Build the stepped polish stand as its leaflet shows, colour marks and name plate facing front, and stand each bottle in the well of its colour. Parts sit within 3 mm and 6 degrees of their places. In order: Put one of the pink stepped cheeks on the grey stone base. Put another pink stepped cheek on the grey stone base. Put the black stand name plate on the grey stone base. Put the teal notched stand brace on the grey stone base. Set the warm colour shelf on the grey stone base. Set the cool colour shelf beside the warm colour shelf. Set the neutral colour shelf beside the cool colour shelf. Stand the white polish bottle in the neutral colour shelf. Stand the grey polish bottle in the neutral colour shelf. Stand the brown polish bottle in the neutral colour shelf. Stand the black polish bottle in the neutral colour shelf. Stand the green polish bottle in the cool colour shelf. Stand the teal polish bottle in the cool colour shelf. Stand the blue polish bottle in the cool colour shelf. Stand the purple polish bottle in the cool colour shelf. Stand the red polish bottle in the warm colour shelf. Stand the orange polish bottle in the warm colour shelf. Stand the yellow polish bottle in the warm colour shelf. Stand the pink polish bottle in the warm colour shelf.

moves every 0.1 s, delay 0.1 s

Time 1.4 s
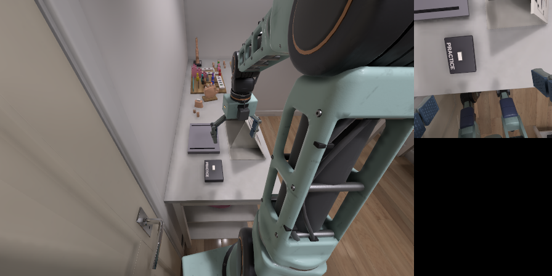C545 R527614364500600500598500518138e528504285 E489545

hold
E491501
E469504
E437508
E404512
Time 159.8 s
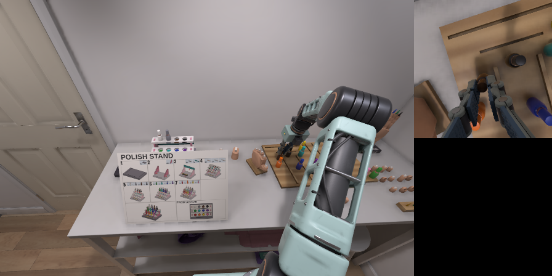C540 R603658407500598521600499503014e573546323 E498540

R492465504
R485457508
R477454511
R471457513
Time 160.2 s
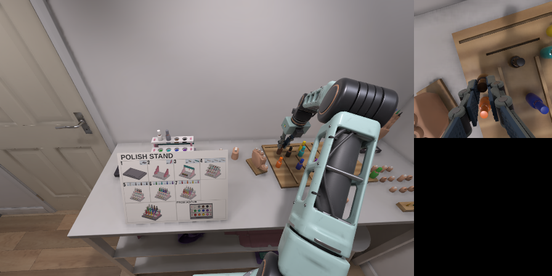C540 R600645409500598521600499503014e569540320 E498540

R466461515
R463465516
R460469516
R457473516
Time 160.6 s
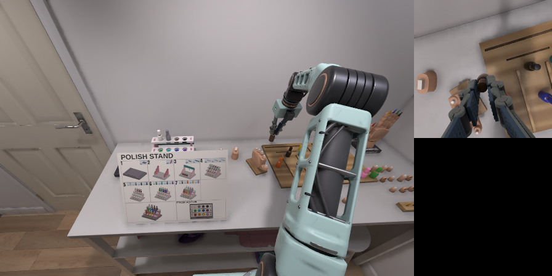C540 R586628415500598521600499503014e560535320 E498540

R454480515
R451485515
R449490514
R448493513
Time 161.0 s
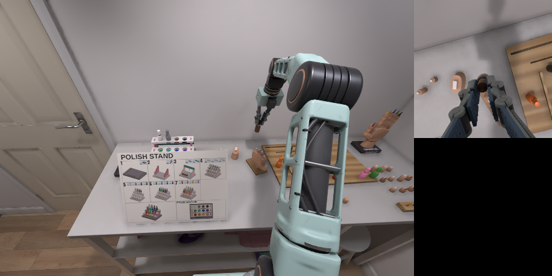C540 R565618423500598521600499503014e550534323 E498540

R448496510
R447499508
R447501507
R447503506
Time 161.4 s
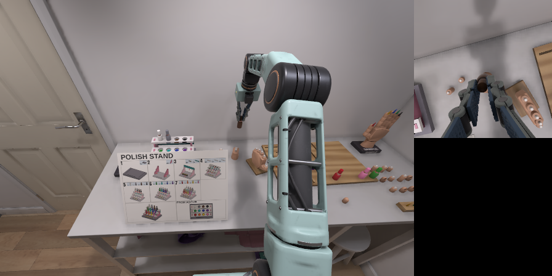C540 R542616428500598521600499503014e540535326 E498540

R446504503
R446504501500500501500
R446505499
R447506498
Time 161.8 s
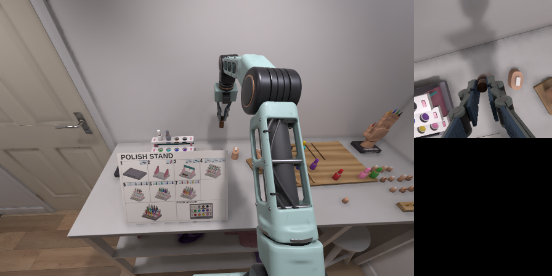C540 R519617430500598521600500503014e529537328 E498540

R447506496
R446507494
R446507493
R447507491
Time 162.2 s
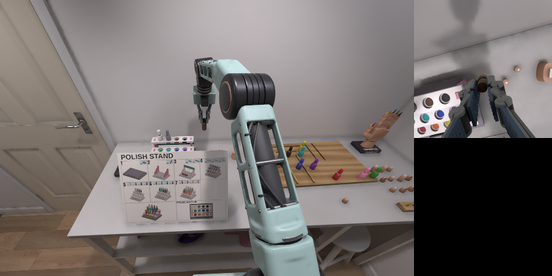C540 R495620428500598521600500503014e518540329 E498540

R448507489
R450507488
R455507488499500500500
R462508489
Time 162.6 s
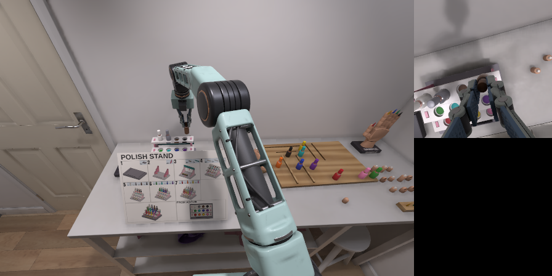C540 R472623424499598522600500503014e506544329 E498540

R476509493
R490510497
R498506499
hold
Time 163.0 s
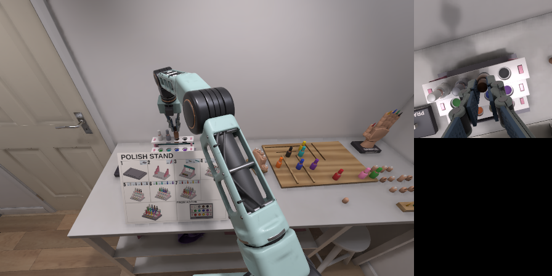C540 R461627421500598521600500503014e500548329 E498540

hold
hold
R500500501
R500501500
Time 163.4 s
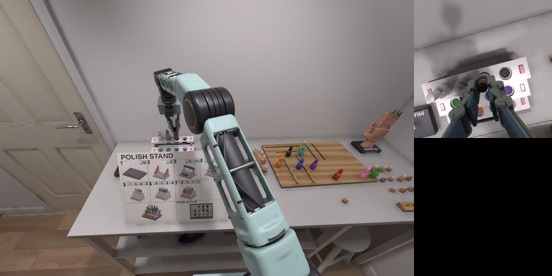C540 R461628421499598521600500503014e500547329 E498540

R500503500500500499500
R500504500
R500504500
R500504500
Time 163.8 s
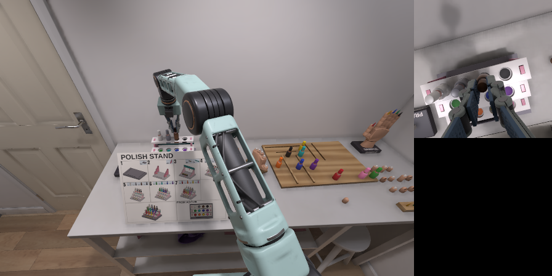C540 R461629421500598521600499503014e499548329 E498540

R500504500
R500504500
R500504500
R500503500
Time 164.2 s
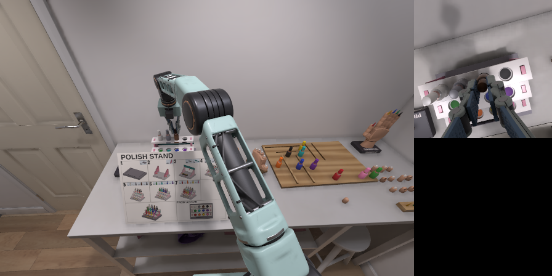C540 R461631421500598521600499503014e499549329 E498540

R500503500
hold
hold
hold
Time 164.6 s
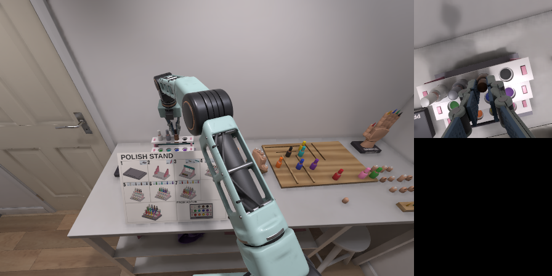C540 R461632421500598521600499503014e499549329 E498540

R500500500500500500510
hold
hold
hold
hold
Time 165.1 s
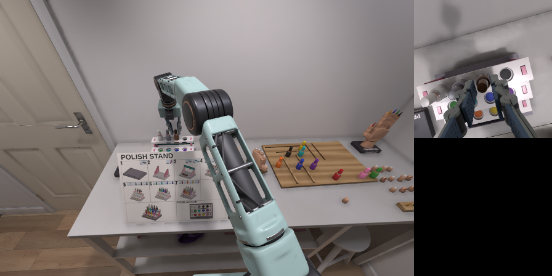C540 R461632421500598521600499503024e499549329 E498540

hold
R500490500
R501481500
R507479499
R516484499
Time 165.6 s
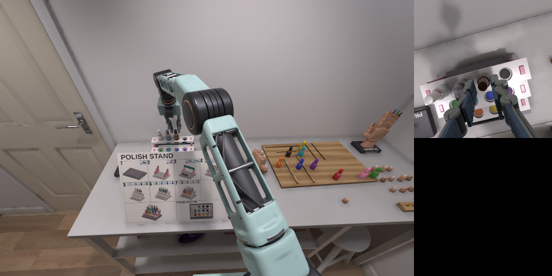C540 R461628421500598521600499503024e499548329 E498540

R531490499
R544496499500500500506
R551500498e530479494
R552502498e531481494
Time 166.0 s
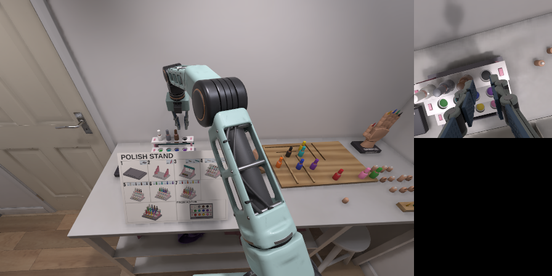C540 R473623421500598521600499503026e507540326 E498540

R552503498
R553502498
R552503498
R553503499
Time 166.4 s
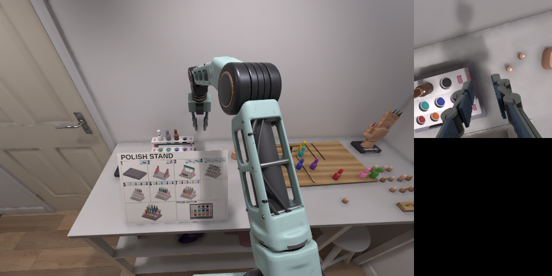C540 R496624419500598521600499503030e519532323 E498540

R553503498
R553503498
R552503498500500500500
R552503499
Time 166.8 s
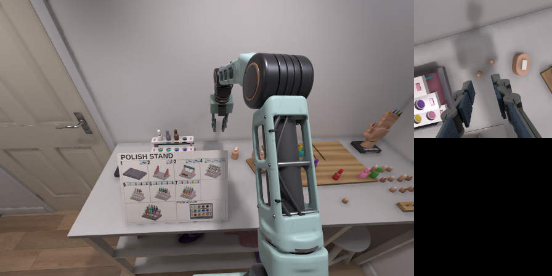C540 R520626418500598521600499503030e530529321 E498540

R552504498
R552505499
R552505499
R552505499
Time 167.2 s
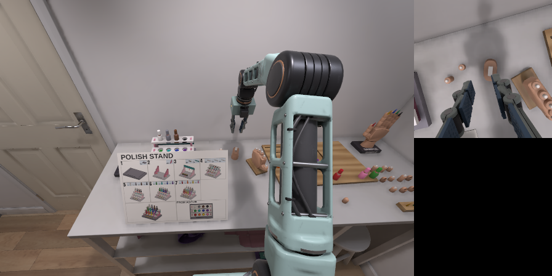C540 R543627417500598521600500503030e540529320 E498540

R553506498
R553507498
R552508499
R552509499501500500500
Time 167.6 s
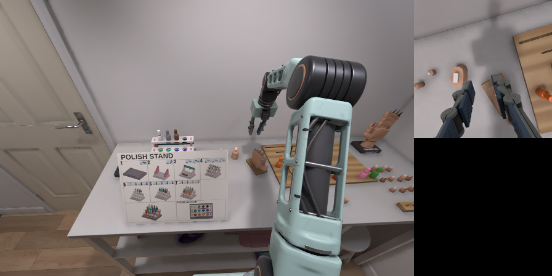C540 R566630416500598520600499503030e551531320 E498540

R552512498
R551513498
R551515498
R550517499
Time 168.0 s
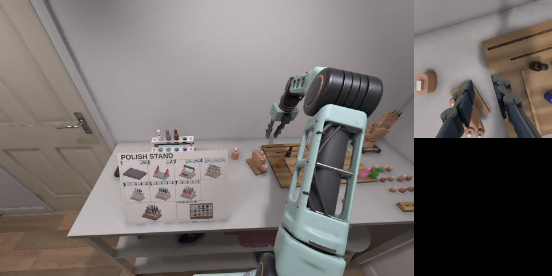C540 R588635415500598521600500503030e562537322 E498540

R550518499
R549518498
R548518498
R542517499
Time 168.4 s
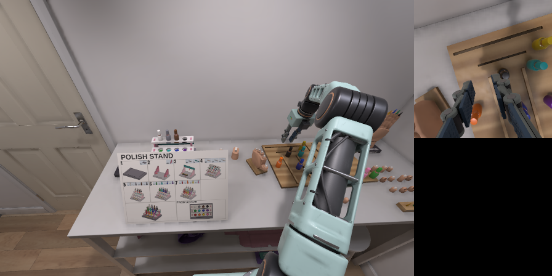C540 R610643413500598521600500503030e573548324 E498540

R530516499
R517512500
R507506500
R502502500
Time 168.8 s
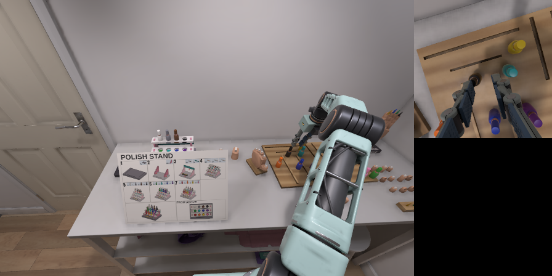C540 R624649413500598521600500503030e580559325 E498540

R500500500
hold
R498500500
R492499501
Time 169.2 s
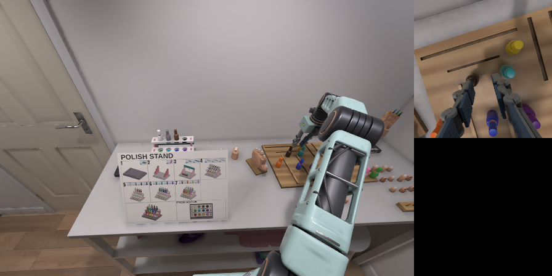C540 R624650413500598521600499503030e581559325 E498540

R486499501
R485501501
R489501500
R494501500
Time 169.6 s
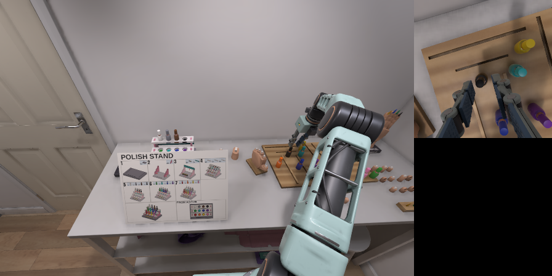C540 R619650413500598521600499503030e578556325 E498540

R498500500500500501500
R500500500
hold
R500502500
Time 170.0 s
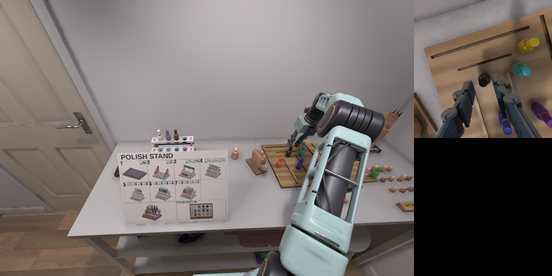C540 R618650413499598521600500503030e578555325 E498540

R500509500
R500517500
R500520500
R500518500500500500479
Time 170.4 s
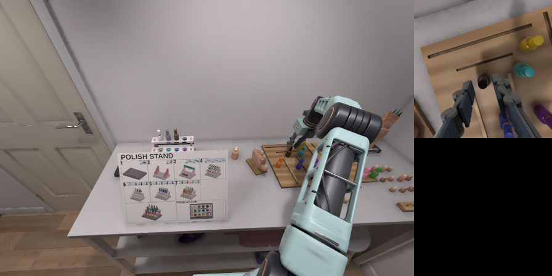C540 R618655413499598521600500503030e578557326 E498540

R500510500
R500504500
hold
hold
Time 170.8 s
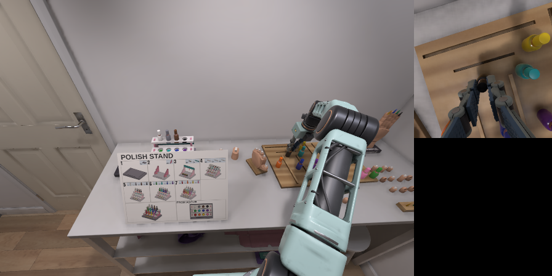C540 R618659413499598521600500503015e579559327 E498540

hold
R500500500500500500494
hold
hold
R497492501
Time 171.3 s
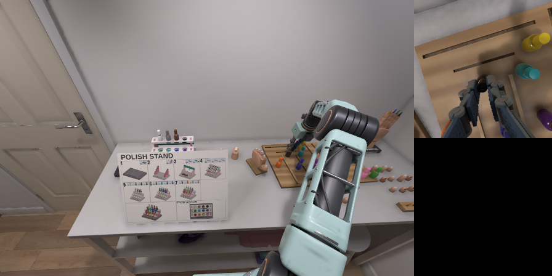C540 R618659413499598521600500503014e579559326 E498540

R491483504
R476477510
R463477515
R455478518
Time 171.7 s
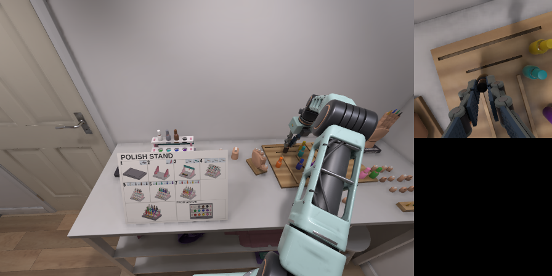C540 R611651416499598521600500503014e576556327 E498540

R452479517
R450481516
R450480515
R450480514
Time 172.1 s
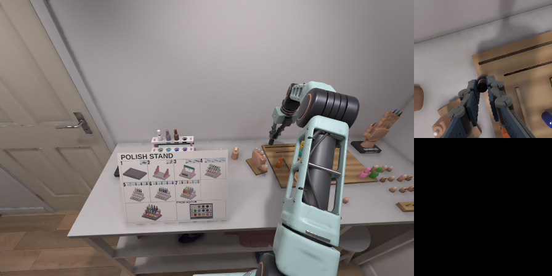C540 R590643424500598521600500503014e565549329 E498540

R449480512
R450481511
R450482509
R449482507
